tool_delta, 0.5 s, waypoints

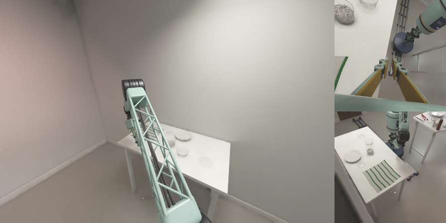R -259 685 847, 31 85 -42, -43 -27 -86, 15. Base. Camera 1709, 0 39 92, 100 0 0

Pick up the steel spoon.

R405571526509489539511 B500500500
